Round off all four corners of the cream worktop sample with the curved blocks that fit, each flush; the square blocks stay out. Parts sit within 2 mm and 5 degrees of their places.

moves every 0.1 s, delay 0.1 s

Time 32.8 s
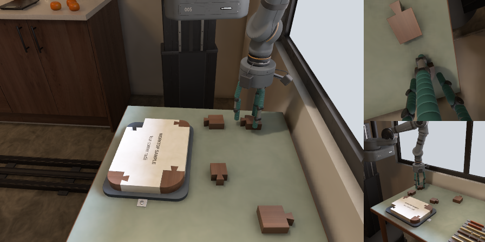C538 R556634426500600500466500594062e559502417

R500500500500500500460
R500500500500500500460
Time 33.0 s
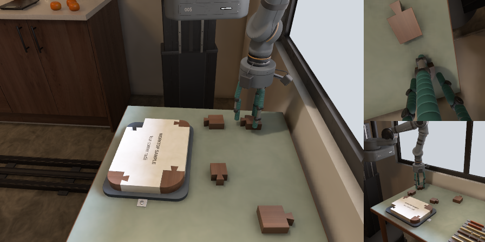C538 R556634427500600500466500594055e559502417

R500500500500500500460
R500500500500500500490
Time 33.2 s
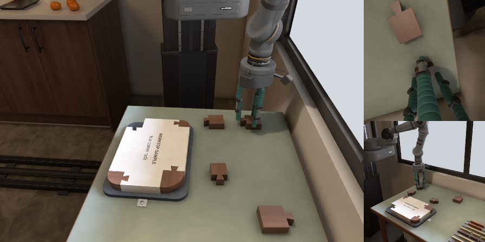C538 R556634427500600500466500594052e559502417

R500500500500500500490
R500496500500500500490
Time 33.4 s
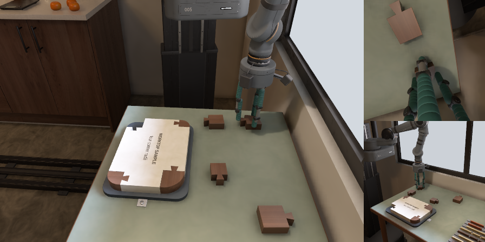C538 R556634427500600500466500594051e559502417

R500489500
R498477500500499500500
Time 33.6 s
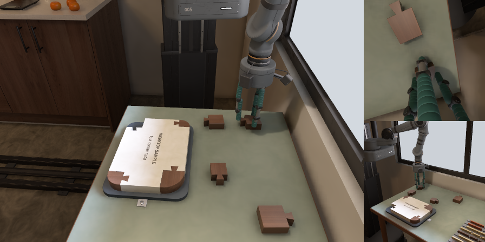C538 R556633427500600500466500594051e559500418

R492467499500496500500
R477467497500489500500
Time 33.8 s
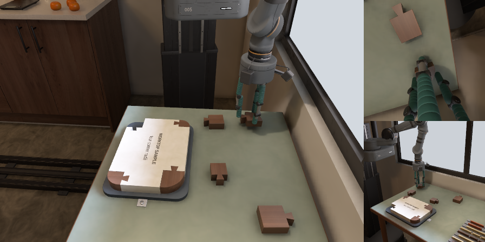C538 R555627426500600500465500594051e557492420

R461474496500482500500
R448486494501476500500
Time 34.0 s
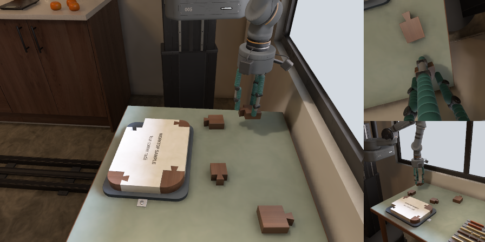C538 R549620426500600499456501590051e548487420

R439495493501471500500e434495490
R436499493500470501500e431499496
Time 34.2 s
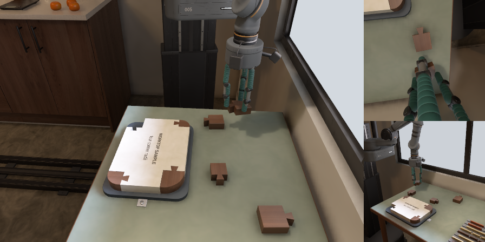C538 R537618424501600500439500579051e534485417

R437499495500470501500e433499500
R437500494500470501500e436499504
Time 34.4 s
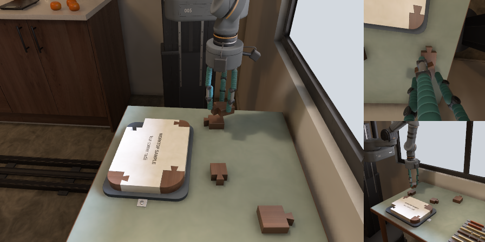C538 R527617423501600500426501568051e526485417

R436501493500470501500
R436500492500470501500
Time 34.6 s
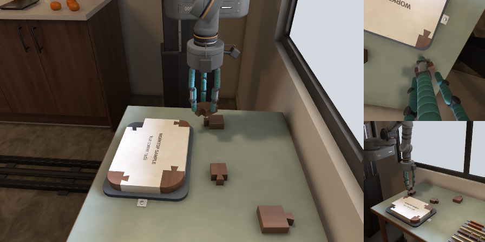C538 R510618422501600500411501545051e505485418

R436500493500469501500
R437502494500469501500
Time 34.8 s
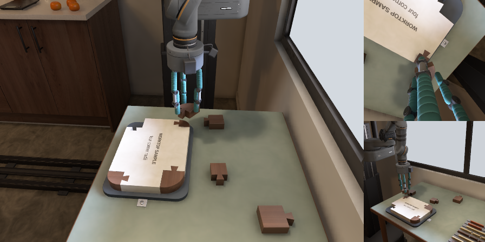C538 R496617420501600500403501523051e492485419

R438504494500470501500
R442507493500472500500
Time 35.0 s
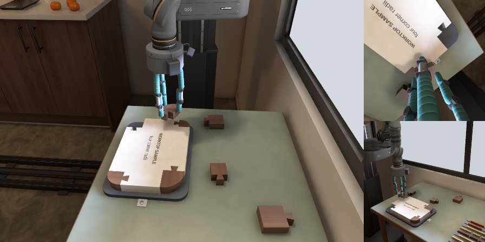C538 R482618419500600500400500500051e481486420

R449509494499475500500
R465507496499483501500
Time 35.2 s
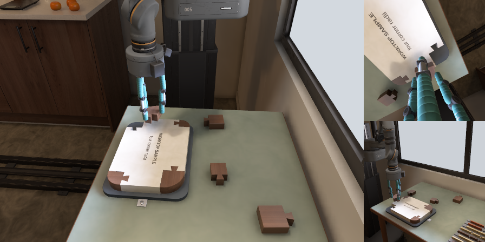C538 R470620417501600501402501480051e471488421

R482504498499491501500
R494501498500496501500
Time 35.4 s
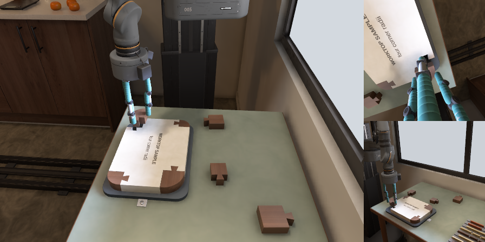C538 R464621417501600500404501471051e468489422

hold
hold
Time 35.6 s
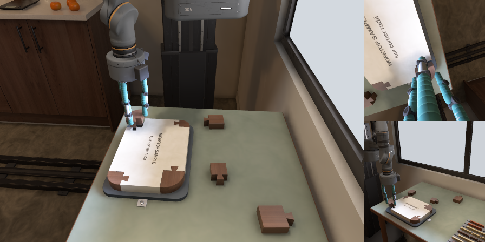C538 R463621417500600500405500468051e468489422

hold
R499503501500501500500
